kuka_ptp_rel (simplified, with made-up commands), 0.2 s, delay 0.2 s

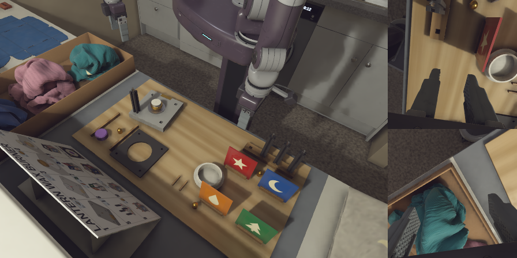R joints 22 20 29 122 0 8 -21, 313 -288 206, 0 0 -100, 0 100 0, 94. L joints 51 -6 63 120 7 4 -126, 177 329 190, 0 -1 -100, 93 36 -1, 34. Torso joints 822. Base. Camera 595 617 720, -39 -50 -78, -83 56 6

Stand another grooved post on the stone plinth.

R: PTP_REL {A1 -0.04, A2 0.06, A3 -0.02, A4 -0.08, A5 -0.06, A6 0.05, A7 0.10}
L: PTP_REL {A1 8.04, A2 1.25, A3 2.31, A4 -4.81, A5 1.10, A6 1.28, A7 -9.13}
